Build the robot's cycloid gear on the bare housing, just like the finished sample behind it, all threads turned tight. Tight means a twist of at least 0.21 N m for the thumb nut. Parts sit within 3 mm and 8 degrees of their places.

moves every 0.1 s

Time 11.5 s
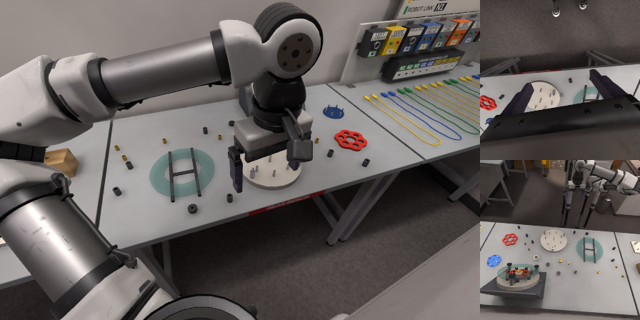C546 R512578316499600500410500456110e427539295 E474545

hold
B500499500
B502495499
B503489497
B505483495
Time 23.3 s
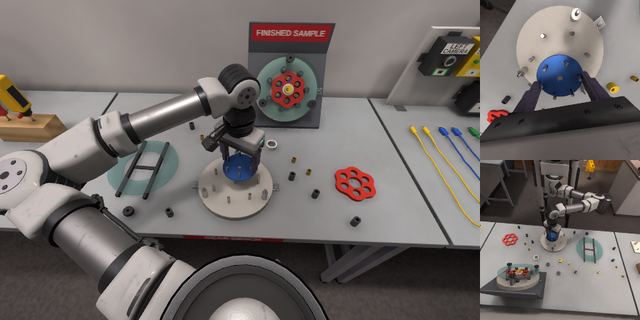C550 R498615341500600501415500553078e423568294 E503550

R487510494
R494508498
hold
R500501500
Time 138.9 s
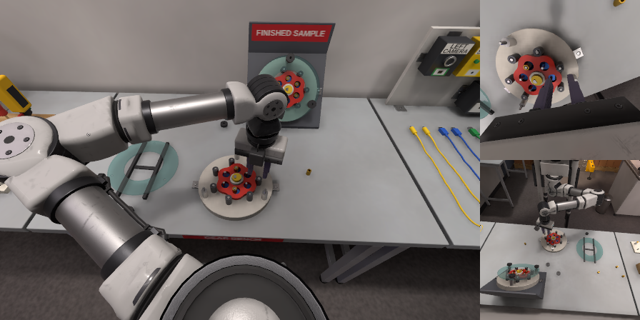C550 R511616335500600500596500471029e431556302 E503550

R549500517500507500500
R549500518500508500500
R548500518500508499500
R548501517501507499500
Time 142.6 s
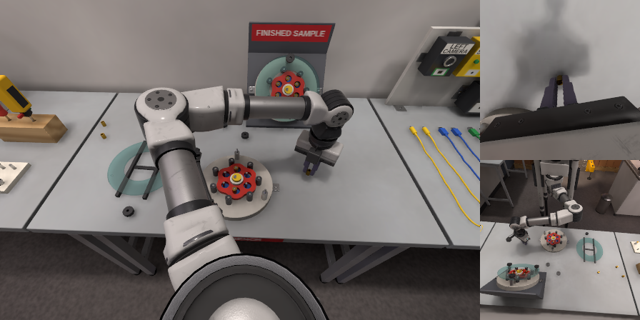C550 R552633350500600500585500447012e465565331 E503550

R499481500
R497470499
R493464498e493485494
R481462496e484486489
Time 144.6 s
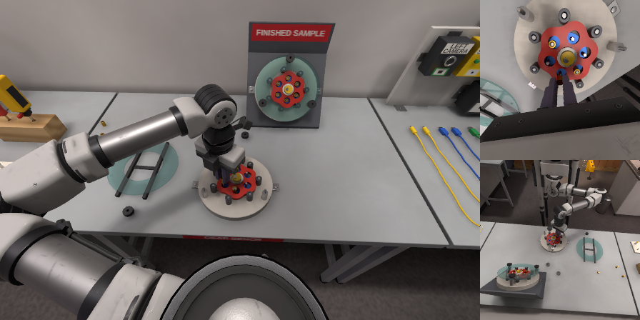C550 R488620334500600500585500447012e417565280 E503550

hold
R501500500
hold
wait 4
R501501501
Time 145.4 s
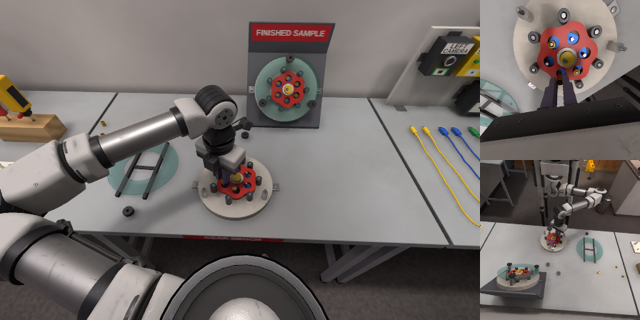C550 R488620334500600500585500447012e417566280 E503550

R501503501
R501505501
R500506500
R500506499
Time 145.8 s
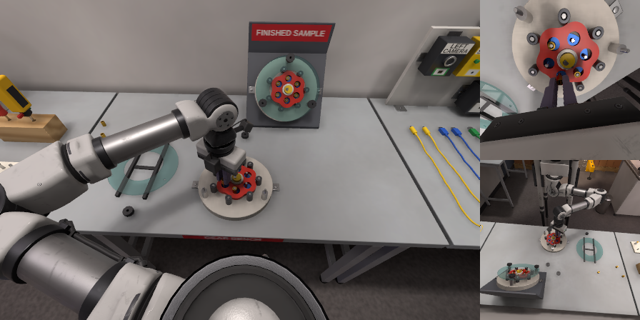C550 R489622334500600500585500447012e417566280 E503550

R500506499
R500506500
R500506500
R500506500
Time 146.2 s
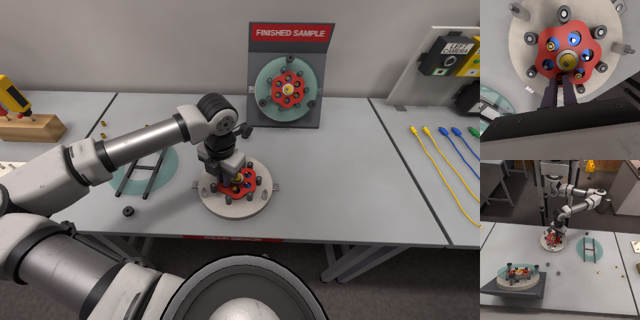C550 R489625334500600500585500447012e417567280 E503550

R500506500
R500505500
R500503500
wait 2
R500501500500500500510
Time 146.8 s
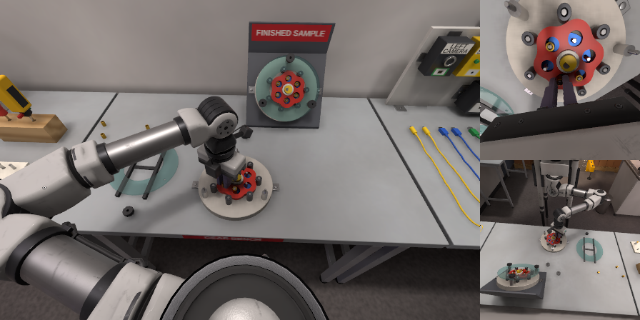C550 R489626334500600500585500447012e417568280 E503550

R500501500500500500508
hold
hold
R499496501
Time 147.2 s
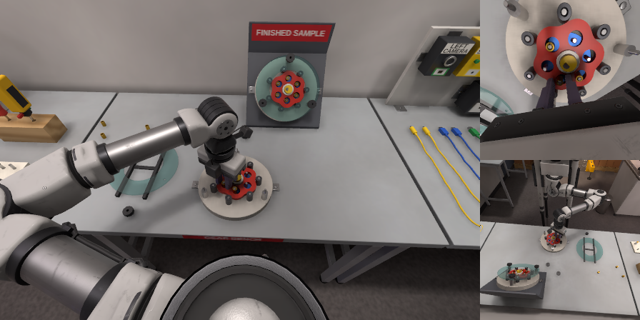C550 R489627334500600500585500447022e417568280 E503550

R498487502
R493479506
R486475513
R476478522500500500509
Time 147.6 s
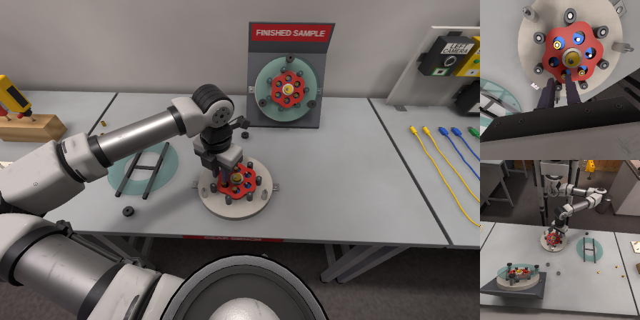C550 R486619336500600500585500447020e417565279 E503550

R467486530
R461494535
R458498537
R458500537
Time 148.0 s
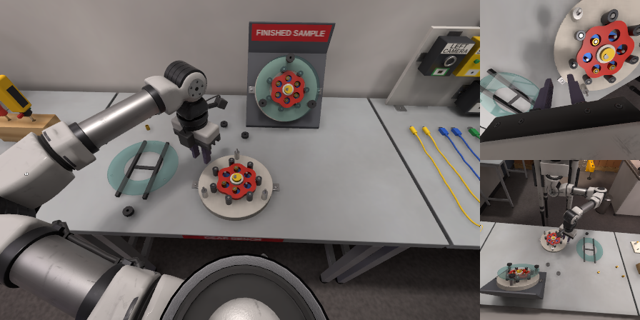C550 R471616350500600500585500447029e416564279 E503550

R459500537
R459500537
R459501537
R458501537
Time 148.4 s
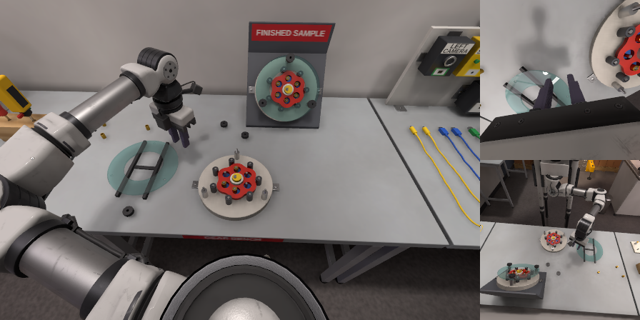C550 R454615365500600499585500447029e418565283 E503550

R459501538
R459500538
R459501538
R459501537
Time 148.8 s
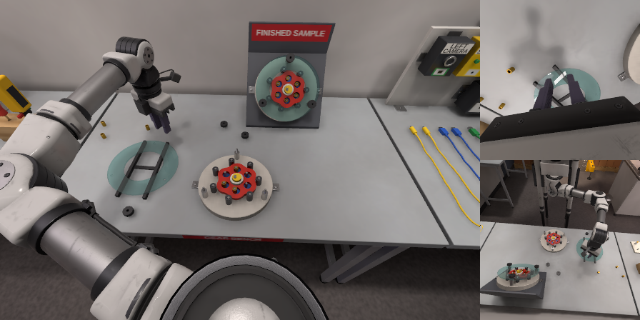C550 R437615380500600499585499447029e422565292 E503550

R459501537
R460503537
R462509535
R469516529
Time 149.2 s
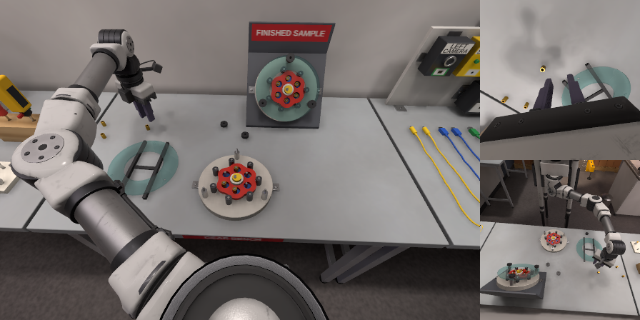C550 R422616393500600499585499447029e431566306 E503550

R479522520
R489522511
R495517506
R498510502
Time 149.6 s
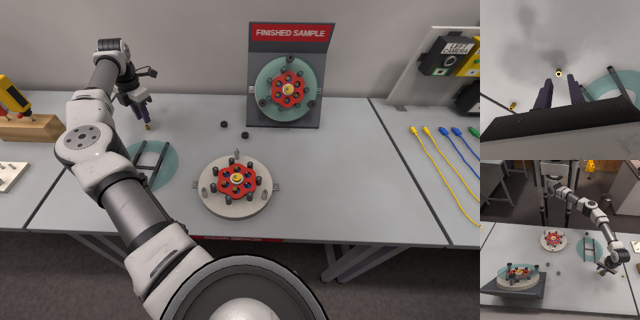C550 R414625400500600500585500447029e438570313 E503550

hold
hold
hold
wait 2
R500506501
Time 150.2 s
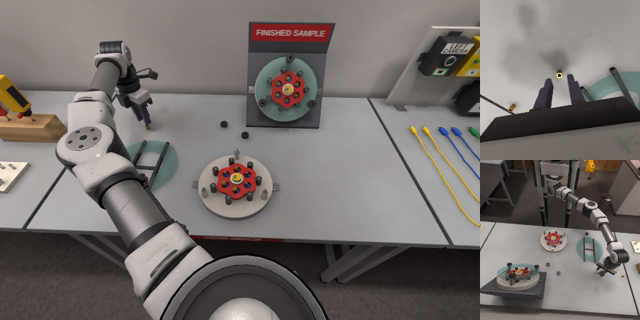C550 R414626400499600500585500447029e437571313 E503550

R500512502
R500516502
R500514501
R500511500
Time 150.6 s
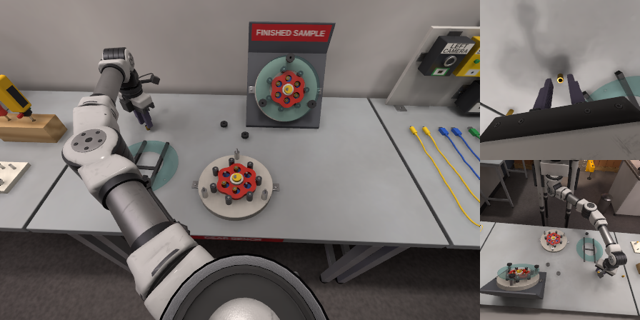C550 R414631400500600500585500447029e438573314 E503550

R500506500
hold
hold
R500500500500500500471
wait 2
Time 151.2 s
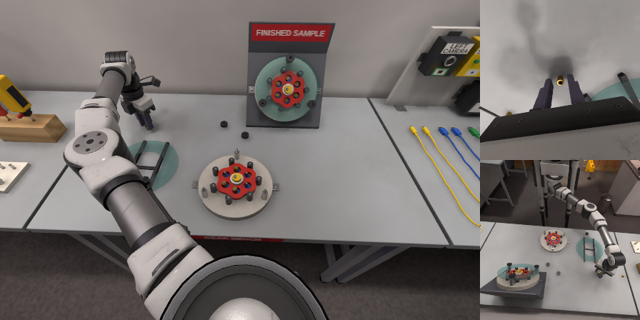C550 R414632401499600500585500447029e438574314 E503550

hold
hold
hold
hold
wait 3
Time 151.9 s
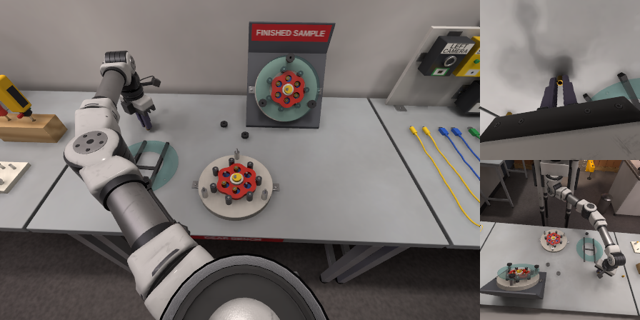C550 R414632401499600500585500447012e438574314 E503550

R500491500
R500480499
R503467498
R508462495
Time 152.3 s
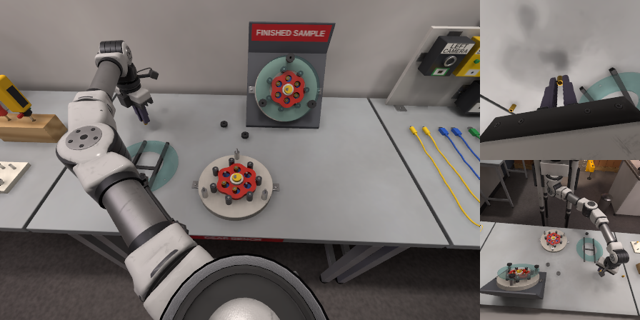C550 R415623400499600500585501447012e438571313 E503550

R520462488500502499500
R532469479500504499500
R541481472500504500500
R546492469499504500500e478499471
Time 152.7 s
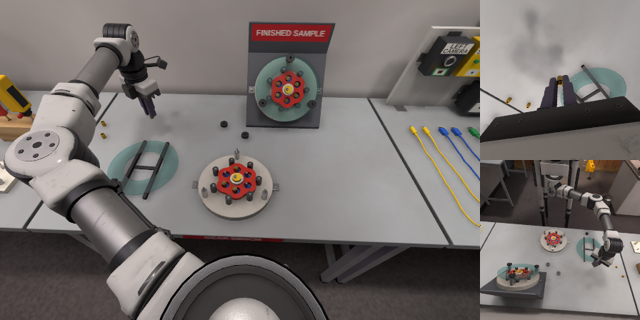C550 R428612391499600501582502443012e430564303 E503550

R549499468499504499500
R549501468499505499500
R549500468499505499500
R549500468499505499500
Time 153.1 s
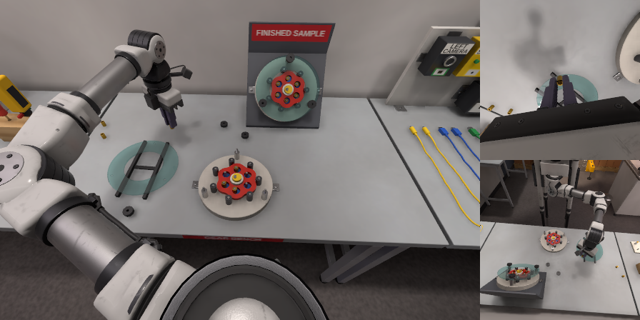C550 R448612378499600500578501438012e423564294 E503550

R549500468500504499500
R549500468500504499500
R549500468500504499500
R549501469499505499500
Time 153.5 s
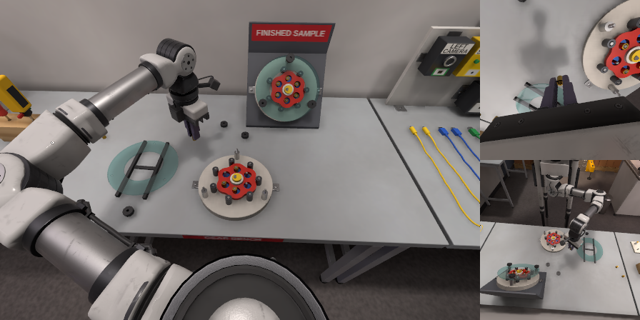C550 R468613365499600501574501433012e421564289 E503550

R549501469499505499500
R550500469499504500500
R550500468500504500500
R549501469500505499500e507500512
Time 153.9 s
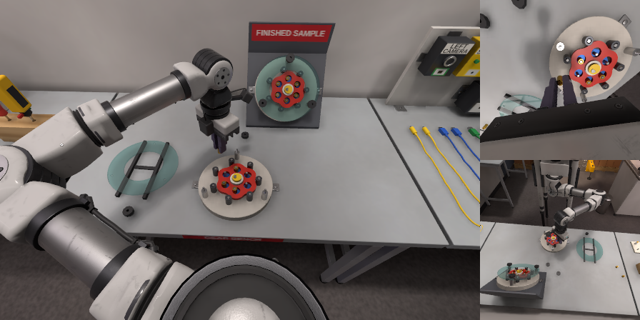C550 R488613353499600501570501429012e422562291 E503550

R545504471500505499500e508503514
R541508474499504499500
R531514480499504500500
R520518487500504500500
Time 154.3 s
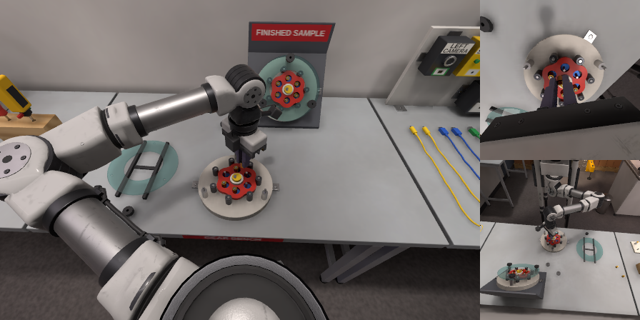C550 R502617343499600500565501424012e425563297 E503550

R510515494500503499500
R504510497
hold
R499502500
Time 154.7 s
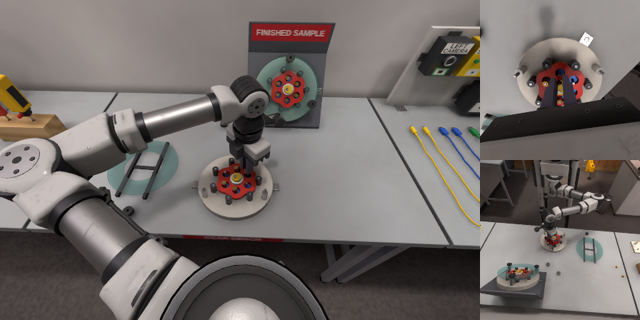C550 R504620342500600500564500423012e426565298 E503550

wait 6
R501501501
R501503501
R501505501
R500506501
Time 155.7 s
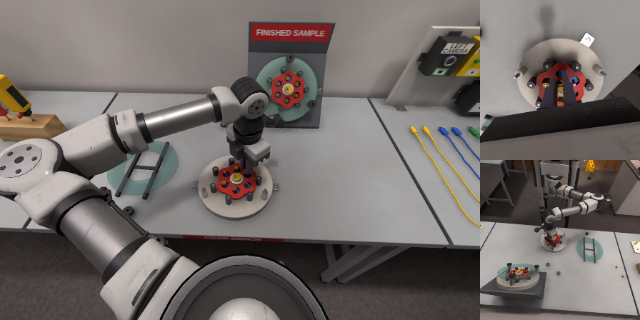C550 R504621342500600500564500423012e426566298 E503550

R500506500
R500506500
R500506500
R500506500
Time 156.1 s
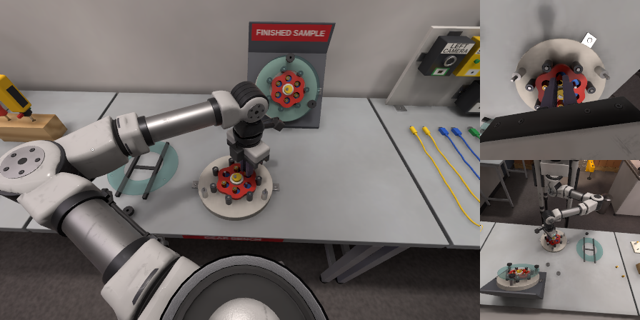C550 R504624342500600500564500423012e426567298 E503550

R500506500
R500506500
R500505500
hold
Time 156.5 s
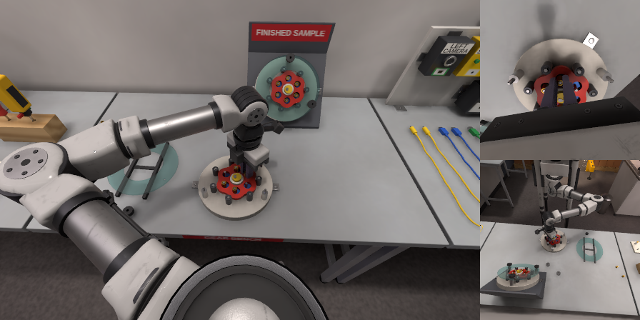C550 R504626342500600500564500423012e426568298 E503550

hold
R500501500500500501510
R500501500500500501508
hold
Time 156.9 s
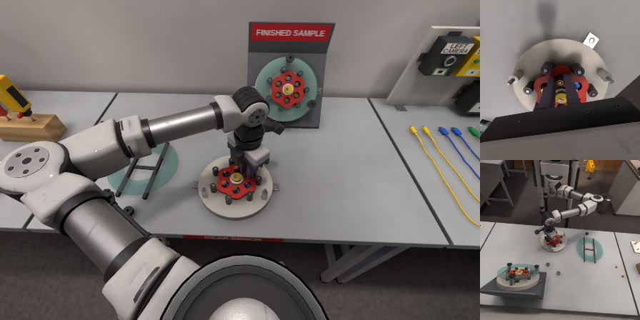C550 R504626342499600500564500423022e426568299 E503550

hold
R500495500
R500486500
R500478500
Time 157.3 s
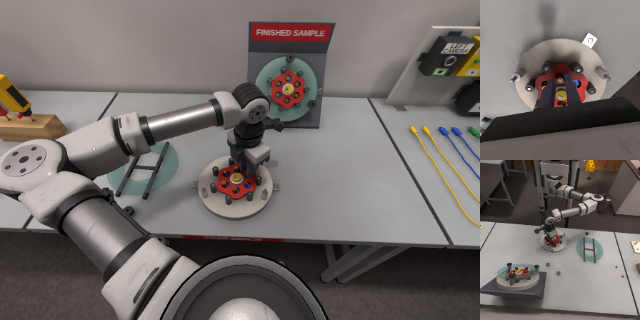C550 R504623342499600500564500423020e426567299 E503550

R500473500
R500477500
R500487500
hold
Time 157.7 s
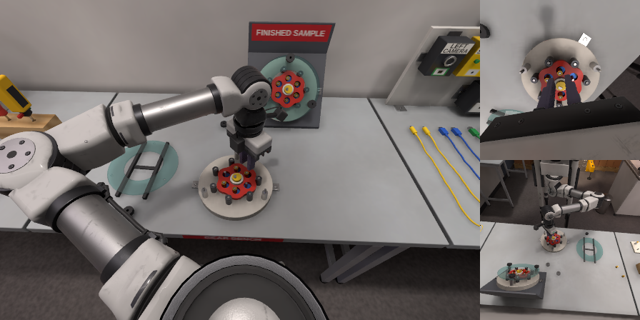C550 R504616342499600500564501423020e427562298 E503550

R500500500
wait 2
B500504500
B499510500
B498517500
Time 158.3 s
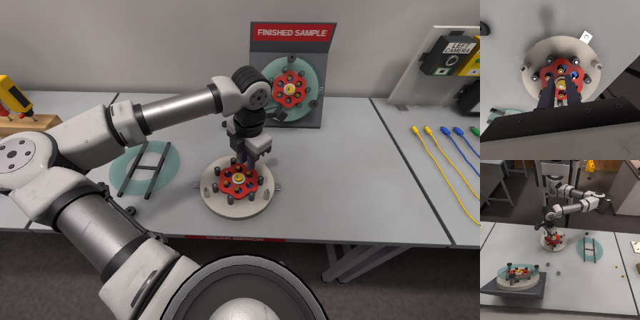C550 R504616342499600500564501423020e427562298 E503550

B497523500
B496528499
B496532499
B495535499
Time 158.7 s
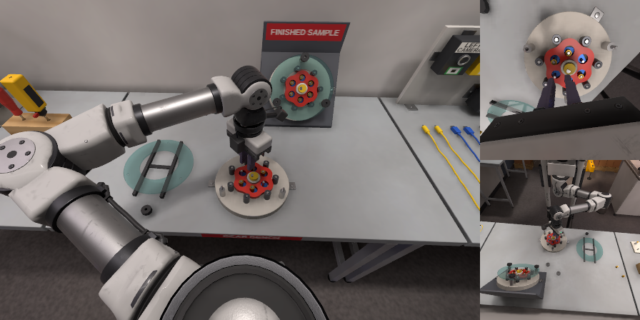C550 R504616342499600500564501423020e428562299 E503550

B495539500
B495542499
B495544499
B494545499
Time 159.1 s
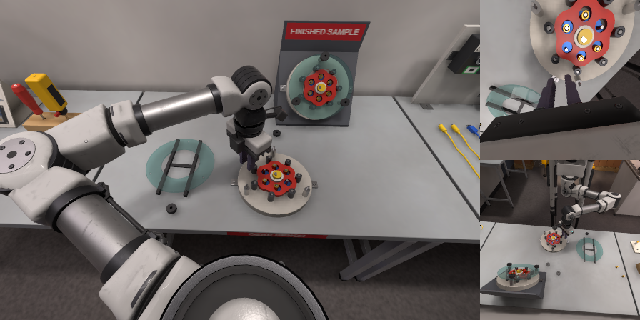C550 R504616342499600500564500423020e429562298 E503550

B494545500
B494544499
B494543499
B495541499
